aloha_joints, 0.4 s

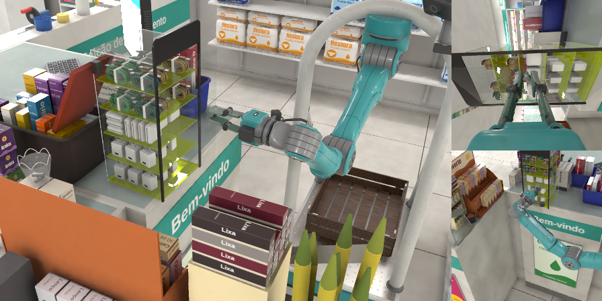R joints 5 62 67 -92 -92 -39, 1015 -294 1300, -13 -99 0, 0 0 -100, 15. Camera 1943 148 1840, -77 -35 -53, -42 91 2
[0.085, 1.078, 1.170, -1.601, -1.601, -0.677, 0.15]

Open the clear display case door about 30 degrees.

[0.058, 1.177, 0.954, -1.665, -1.718, -0.563, 0.00]
